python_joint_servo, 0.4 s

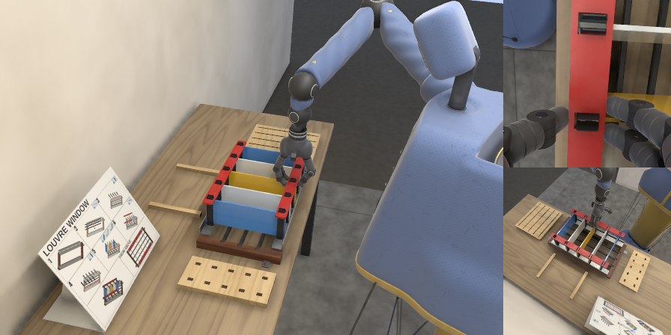R joints 109 35 -117 131 -68 1 159, 563 -138 158, 1 0 -100, 92 39 1, 33, tips 0 -29 177, 15 27 178, -15 27 178. Torso joints 728. Base. Camera -242 1155 1213, 51 -66 -55, -78 -62 3
arm.servo_j([1.910, 0.614, -2.044, 2.289, -1.188, 0.020, 2.783])
arm.gripper.move(0.033)
arm.move_thumb(0.000, -0.029, 0.177)
arm.move_index(0.015, 0.027, 0.178)
arm.move_middle(-0.015, 0.027, 0.178)
torso.move(0.728)
base.move(0.000, 0.000, 0.000)

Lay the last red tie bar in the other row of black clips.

arm.servo_j([1.963, 0.621, -2.025, 2.303, -1.201, 0.079, 2.795])
arm.gripper.move(0.054)
arm.move_thumb(0.000, -0.041, 0.177)
arm.move_index(0.015, 0.040, 0.178)
arm.move_middle(-0.015, 0.040, 0.178)
torso.move(0.730)
